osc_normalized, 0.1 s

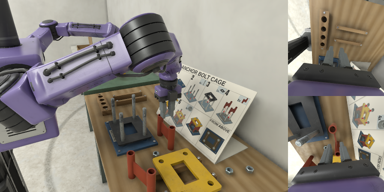R 529 -129 141, 0 0 -100, 100 -10 0, 26. L 460 306 213, 0 0 -100, 100 -9 0, 20. Base. Camera 145 -677 538, 41 80 -43, 89 -46 -1

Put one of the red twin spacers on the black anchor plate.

[-0.002, 0.002, -0.029, 0.000, 0.000, 0.000, 0.45, 0.000, 0.000, 0.000, 0.000, 0.000, 0.000, 0.57, 0.000, 0.000, 0.000]
